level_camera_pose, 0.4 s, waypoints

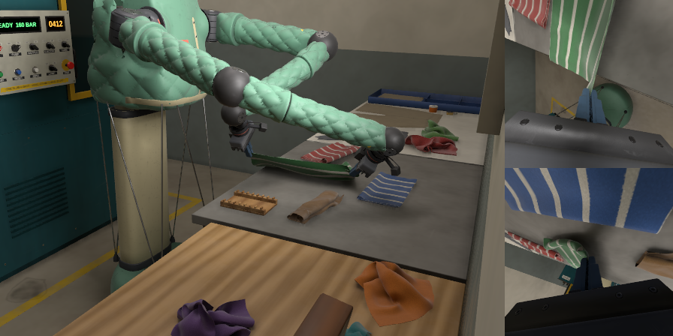R 353 527 1533, -33 70 64, -39 51 -77, 2. L -2 514 1689, 26 82 51, -37 57 -73, 2. Base. Camera 1393, 1 32 95, 100 -2 0
R588632633467570564461551423002 L500628672526582551463557427002 B500500500

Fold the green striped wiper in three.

R587633631467570564461552424000 L499630671526582551463558427000
